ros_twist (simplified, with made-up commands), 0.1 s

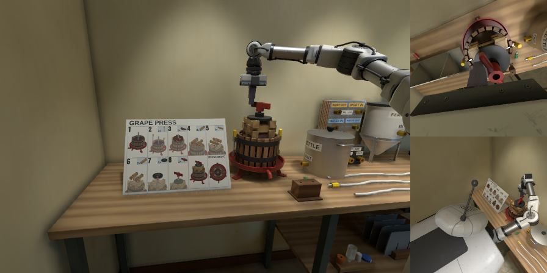R 798 185 335, 0 0 -100, -11 -99 0, 0. Base. Camera -55 523 407, 96 -14 -26, -14 -99 1

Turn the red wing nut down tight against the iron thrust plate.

twist: {linear: {x: -0.024, y: -0.175, z: 0.000}, angular: {x: 0.00, y: 0.00, z: 0.00}}
gripper: {position: 0.000}
cmd_vel: {linear: {x: 0.000, y: 0.000}, angular: {z: 0.00}}
